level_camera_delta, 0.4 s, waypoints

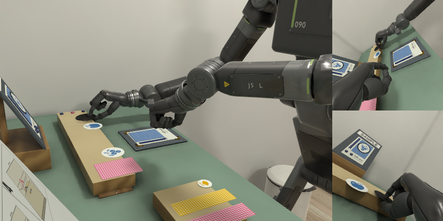R -241 359 980, -67 65 -34, -63 -75 -21, 0, tips 15 36 124, 16 56 125, 7 44 72, -10 40 65, -21 39 58. L 17 312 714, -8 99 9, 67 12 -73, 0, tips 33 -78 95, 29 -110 122, 5 -41 64, -10 -38 59, -22 -38 55. Base. Camera 402, 1 32 95, 100 -4 0

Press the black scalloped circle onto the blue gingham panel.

R495475495500499500501t501506498i501493498m500500496r500500496l501500497 L501500500500500500500t500500500i500500500m500500500r500500500l500500500 B500501500
